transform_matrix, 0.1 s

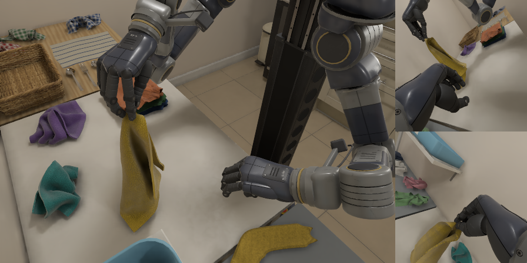R 511 93 1108, 31 20 -93, 79 50 37, 0, tips 13 42 124, 22 50 126, 1 51 126, -12 47 122, -27 49 109. L 360 257 938, 17 -33 -93, -44 81 -38, 24, tips 15 -27 124, 21 -66 126, 4 -66 125, -12 -67 121, -27 -69 109. Base. Camera 604 459 1415, -39 -59 -71, -83 55 0
right matrix: -0.534 0.785 0.313 0.511 0.845 0.497 0.196 0.093 -0.001 0.369 -0.929 1.108; gripper: 0.000; thumb: 0.013 0.042 0.124; index: 0.022 0.050 0.126; middle: 0.001 0.051 0.126; ring: -0.012 0.047 0.122; little: -0.027 0.049 0.109
left matrix: -0.881 -0.440 0.173 0.360 -0.473 0.815 -0.335 0.257 0.006 -0.377 -0.926 0.938; gripper: 0.024; thumb: 0.015 -0.027 0.124; index: 0.021 -0.066 0.126; middle: 0.004 -0.066 0.125; ring: -0.012 -0.067 0.121; little: -0.027 -0.069 0.109
base: 0.000 0.000 0.000

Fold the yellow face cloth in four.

right matrix: -0.527 0.781 0.335 0.502 0.850 0.487 0.202 0.087 -0.005 0.391 -0.920 1.128; thumb: 0.022 0.086 0.097; index: 0.017 0.024 0.111; middle: 0.005 0.038 0.118
left matrix: -0.891 -0.418 0.178 0.360 -0.454 0.816 -0.357 0.258 0.003 -0.399 -0.917 0.940
